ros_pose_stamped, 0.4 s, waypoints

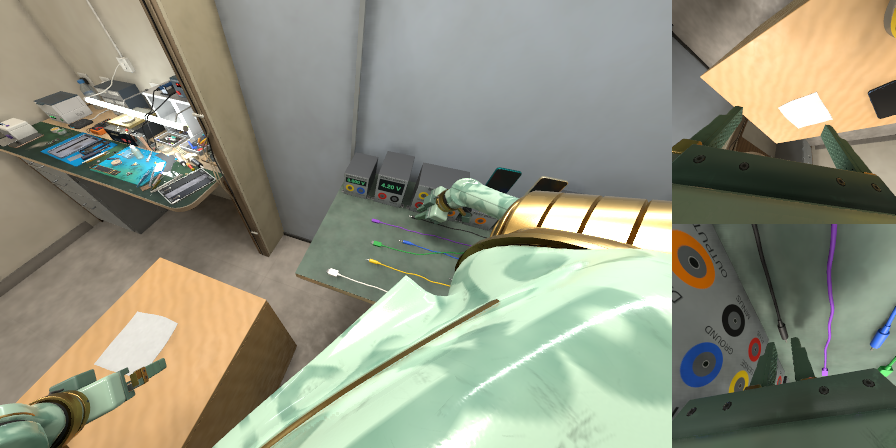R 319 -631 45, 49 -3 -87, -48 83 -30, 21. L 373 239 144, 40 -9 -91, 19 98 -1, 110. Base. Head -40 51. Camera 96 -48 660, 48 -40 -78, -64 -77 0
right_pose: {position: {x: 0.3194, y: -0.6315, z: 0.0448}, orientation: {x: -0.280, y: 0.926, z: -0.088, w: 0.239}}
right_gripper: {position: 0.0208}
left_pose: {position: {x: 0.3728, y: 0.2391, z: 0.1441}, orientation: {x: 0.093, y: 0.973, z: -0.024, w: 0.208}}
left_gripper: {position: 0.1100}
base: {forward: 0.0000, left: 0.0000, turn_left: 0.000}
head: {pan: -0.691, tilt: 0.894}

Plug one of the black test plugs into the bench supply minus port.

right_pose: {position: {x: 0.3224, y: -0.6374, z: 0.0173}, orientation: {x: -0.283, y: 0.925, z: -0.089, w: 0.239}}
left_pose: {position: {x: 0.3731, y: 0.2390, z: 0.1439}, orientation: {x: 0.095, y: 0.973, z: -0.029, w: 0.209}}
